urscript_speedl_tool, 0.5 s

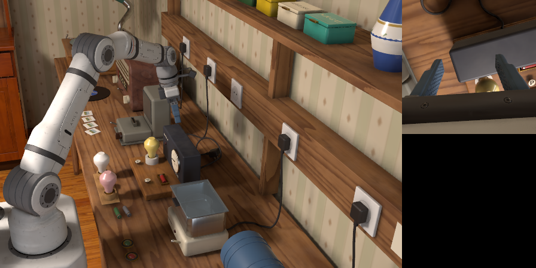R -70 732 1604, 19 98 -1, 16 -5 -99, 72. Camera 1730, 1 45 89, 100 -3 0

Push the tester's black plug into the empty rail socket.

speedl(in_tool([0.109, -0.050, 0.059, -0.14, 0.22, 0.68]), a=5)
rq_move(112)
